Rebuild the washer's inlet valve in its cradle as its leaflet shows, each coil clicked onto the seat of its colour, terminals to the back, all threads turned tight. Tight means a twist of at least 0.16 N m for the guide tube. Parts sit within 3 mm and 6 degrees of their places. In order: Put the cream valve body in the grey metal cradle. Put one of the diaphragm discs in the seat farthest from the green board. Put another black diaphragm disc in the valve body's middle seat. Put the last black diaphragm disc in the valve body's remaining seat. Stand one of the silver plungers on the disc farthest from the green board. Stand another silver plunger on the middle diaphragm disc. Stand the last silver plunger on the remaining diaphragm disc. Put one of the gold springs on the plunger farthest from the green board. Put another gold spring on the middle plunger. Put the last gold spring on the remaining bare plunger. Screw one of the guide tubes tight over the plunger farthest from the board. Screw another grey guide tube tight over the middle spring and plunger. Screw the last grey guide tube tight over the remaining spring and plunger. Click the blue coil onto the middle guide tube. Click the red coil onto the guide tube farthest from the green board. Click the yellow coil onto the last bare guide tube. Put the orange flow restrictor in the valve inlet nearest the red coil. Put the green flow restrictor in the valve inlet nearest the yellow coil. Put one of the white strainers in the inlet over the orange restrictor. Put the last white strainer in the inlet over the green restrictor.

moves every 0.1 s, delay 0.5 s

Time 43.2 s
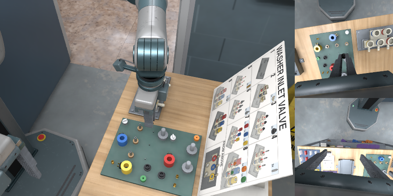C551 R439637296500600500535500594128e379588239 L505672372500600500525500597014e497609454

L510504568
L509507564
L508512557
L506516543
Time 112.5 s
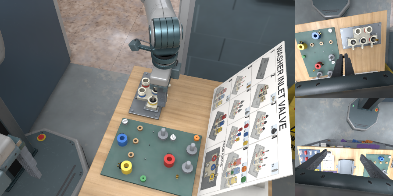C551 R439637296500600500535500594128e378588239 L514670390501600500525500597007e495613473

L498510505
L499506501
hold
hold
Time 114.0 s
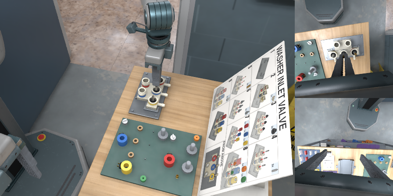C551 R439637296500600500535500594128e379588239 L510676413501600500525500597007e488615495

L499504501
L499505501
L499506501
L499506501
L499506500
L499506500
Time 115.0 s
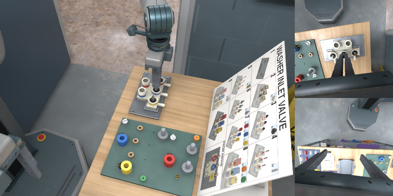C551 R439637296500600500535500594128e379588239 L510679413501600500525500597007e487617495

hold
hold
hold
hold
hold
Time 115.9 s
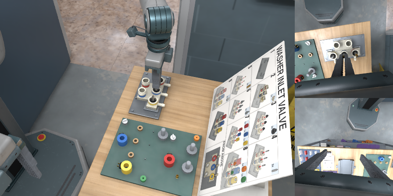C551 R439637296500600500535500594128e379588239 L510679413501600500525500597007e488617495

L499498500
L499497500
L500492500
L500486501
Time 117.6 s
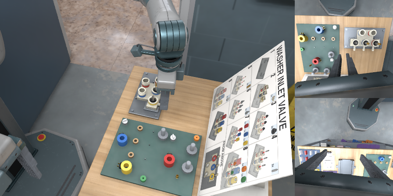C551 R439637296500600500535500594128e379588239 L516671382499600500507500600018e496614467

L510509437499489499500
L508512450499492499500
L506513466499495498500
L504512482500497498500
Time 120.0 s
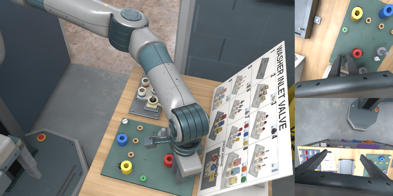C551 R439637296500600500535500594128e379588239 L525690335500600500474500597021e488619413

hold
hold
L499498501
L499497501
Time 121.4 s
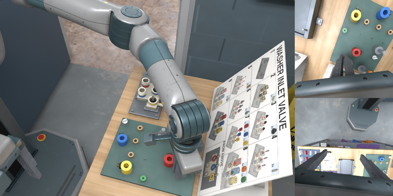C551 R439637296500600500535500594128e379588239 L525684335500600500474500597007e489616413

L480498572501519501500
L480498572501519501500
L480499573501519501500
L481499573501518502500
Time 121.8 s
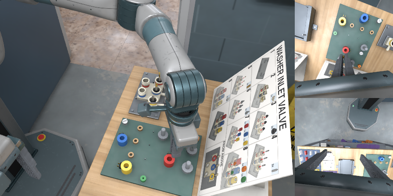C551 R439637296500600500535500594128e379588239 L522672347501600499482501598007e494611429

L482502570501516502500
L483506565500513501500
L486511551500510501500
L490514534
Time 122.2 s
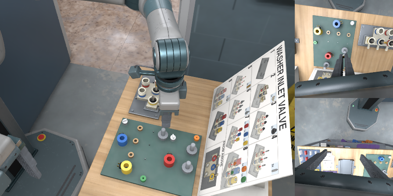C551 R439637296500600500535500594128e378588239 L516670370501600499502501600007e497612454

L494514517
L497511507
hold
L499503501
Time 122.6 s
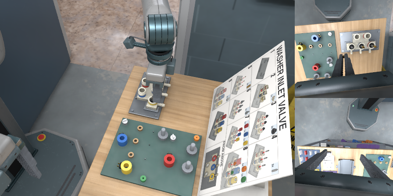C551 R439637296500600500535500594128e378588239 L510671393501600499521500598007e494613477

hold
L499500501
hold
hold
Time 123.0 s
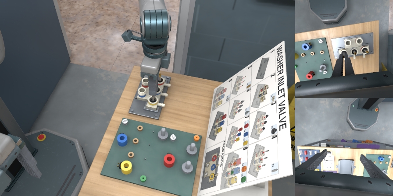C551 R439637296500600500535500594128e379588239 L507675402500600499526501597007e491615485

L499500501
L499502501
L499504500
L499505500
L499506500
L499506501
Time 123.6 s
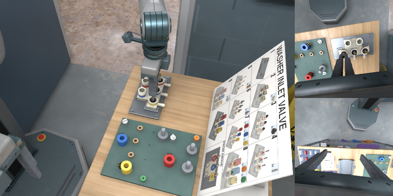C551 R439637296500600500535500594128e379588239 L507676402500600500526500597007e491616485

L499506501
L500505501
L500504500
hold
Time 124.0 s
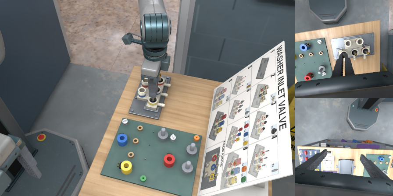C551 R439637296500600500535500594128e379588239 L507678402500600500526500597007e491616485

L499499501
L499499501
hold
hold
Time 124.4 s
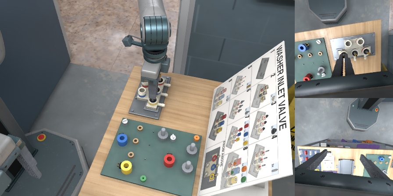C551 R439637296500600500535500594128e379588239 L507679402500600500526500597007e491617485

hold
hold
hold
hold
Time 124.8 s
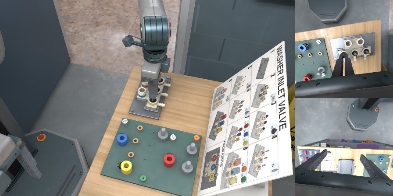C551 R439637296500600500535500594128e379588239 L507679402500600500526500597007e491617485

hold
hold
hold
hold
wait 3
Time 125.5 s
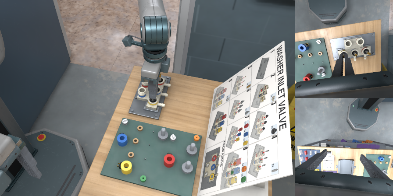C551 R439637296500600500535500594128e379588239 L507679402500600500526500597007e491617485

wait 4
L499499501500500500507
hold
hold
hold
L499497500
L499492500
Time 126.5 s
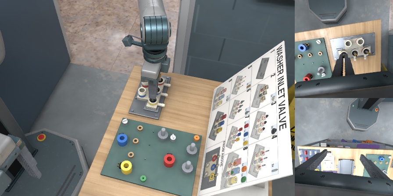C551 R439637296500600500535500594128e379588239 L507679402500600500526500597007e491617485

L499485500
L501480496500491500500
L502478490500478500500
L504481482500462500500
L505487476500450500500
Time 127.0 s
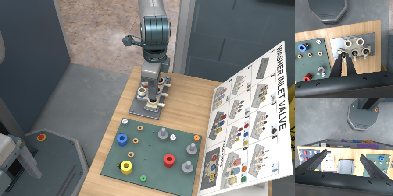C551 R439637296500600500535500594128e379588239 L507679402500600500526500597014e491617485

L505492473500443500500
L505497473500439500508
L505499473500438500500
L506501473500438500511
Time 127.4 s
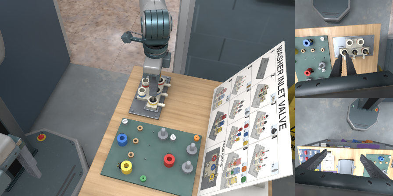C551 R439637296500600500535500594128e379588239 L508673400500600500512500599014e492615484

L506502473500438500500
L506503473500438500500
L506504473500438500500
L505505473500438499500
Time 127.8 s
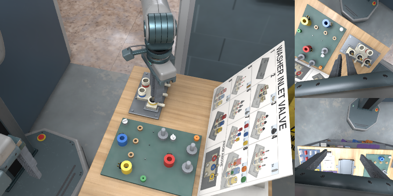C551 R439637296500600500535500594128e379588239 L510671391500600500450500587022e494615475

L505506473500438499500
L505508474500438499500
L505510478500446500500
L504512483500458500500
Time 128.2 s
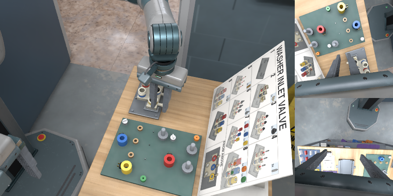C551 R439637296500600500535500594128e379588239 L512672382499600500406499533027e495616466

L502511489500474500500
L500509495500487499500
L500505499499495499500
hold
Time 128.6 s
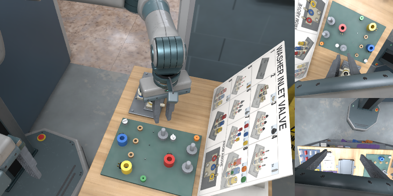C551 R439637296500600500535500594128e379588239 L514674373499600500407499464027e496619456

hold
L499499501500500500500
hold
hold
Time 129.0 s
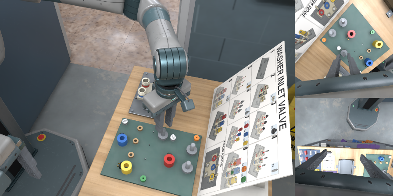C551 R439637296500600500535500594128e379588239 L515678369499600501422500437027e495622451

L499508500
L499516500
L499523501
L499521501500500499500
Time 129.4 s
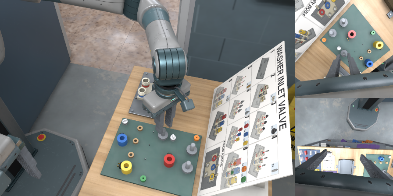C551 R439637296500600500535500594128e379588239 L515678369500600500423500437027e495622451

L499515501
L499507501500500499473
hold
hold
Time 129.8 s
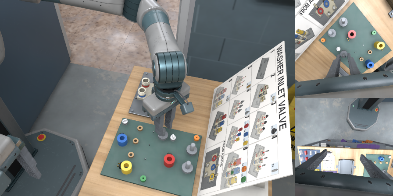C551 R439637296500600500535500594128e379588239 L515682369499600500423500437027e495623451

hold
hold
L499498501
L499495501
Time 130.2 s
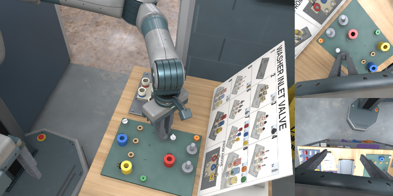C551 R439637296500600500535500594128e379588239 L515686369500600500423500437013e494626451

L499489501
L499480502500499500500
L499467505500495500500
L499457510500487500500
L499457522500470500500e505470518
L499464534500454501500e504470530
L499476546500443501500e501481540
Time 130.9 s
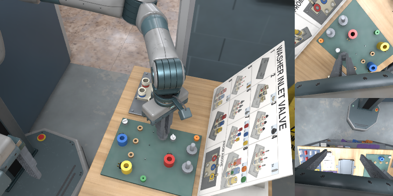C551 R439637296500600500535500594128e379588239 L515685369500600500423500437013e495626451

L498484551500438501500e498489544
L498491554500437501500e495490550
L498495554500436501500e493489550
L498497554500436501500
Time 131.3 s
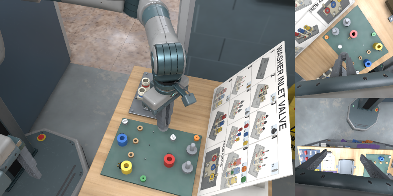C551 R439637296500600500535500594128e379588239 L515674371501600500432500427013e496619453

L497497554500436501500
L498497555501436500500
L498498554501436500500
L498500553501437501500
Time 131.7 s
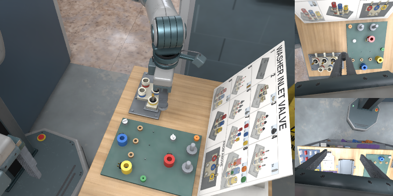C551 R439637296500600500535500594128e378588239 L515667386500600500492500400013e495613468

L497503551500440501500
L498506541500452501500
L498509530500466500500
L499509516501482500500
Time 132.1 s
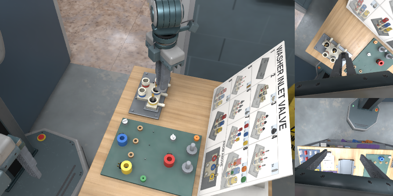C551 R439637296500600500535500594128e378588239 L514666404500600499561500421013e492612486

L499506508501492500500
L499503502
hold
hold
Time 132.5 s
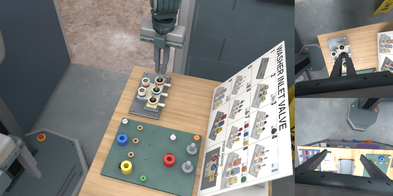C551 R439637296500600500535500594128e379588239 L514667421500600499597500477013e485613500

hold
hold
L499501501
L499503501
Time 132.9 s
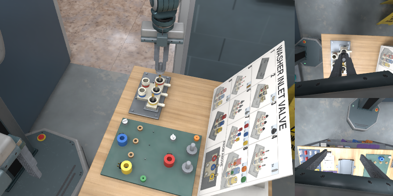C551 R439637296500600500535500594128e379588239 L514670425499600500600501493013e484614504

L499505501
L499506500
L499506500
L499506500
L499506500
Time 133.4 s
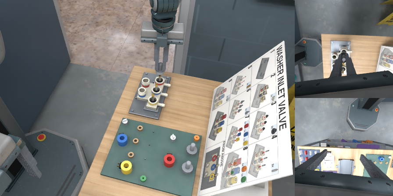C551 R439637296500600500535500594128e379588239 L514670425499600500600501493013e484614504

L499505500
L499505500
L499505500
L499506501
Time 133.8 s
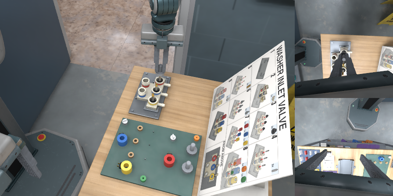C551 R439637296500600500535500594128e379588239 L514672425499600500600501493013e483615504

L499506501
L499506501
L499506500
L499506500e501501498
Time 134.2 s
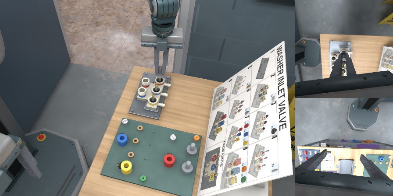C551 R439637296500600500535500594128e379588239 L514675425499600500600501493013e483616504

L499505500e501501498
L499505500e501500498
L499505500
L499506501
